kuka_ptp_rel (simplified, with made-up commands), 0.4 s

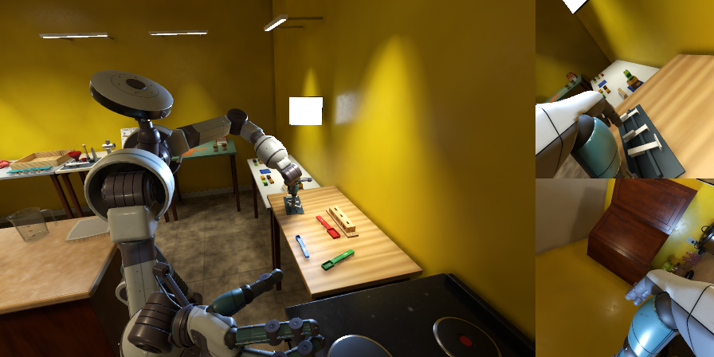R joints 10 16 70 135 52 -47 67, 375 -685 476, 98 12 16, 8 -97 22, 119, tips 21 -14 152, 30 130 154, 6 130 155. L joints 113 38 -127 99 -114 91 -38, 699 309 91, -1 9 -100, -22 -97 -8, 69, tips 21 3 154, 21 -119 155, 8 -54 94. Torso joints 539. Base. Camera 295 -958 818, 18 89 -41, 97 -22 -5

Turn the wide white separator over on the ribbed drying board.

R: PTP_REL {A1 -0.04, A2 -0.08, A3 -0.05, A4 0.08, A5 -0.06, A6 -0.02, A7 -0.04}
L: PTP_REL {A1 -0.50, A2 -0.83, A3 0.15, A4 0.24, A5 -4.41, A6 0.99, A7 -12.86}
L: GRIP(62.4)
L: SET_thumb({thumb_x 0.1, thumb_y -1.5, thumb_z -0.1})
L: SET_index({index_x -0.1, index_y 3.3, index_z -0.1})
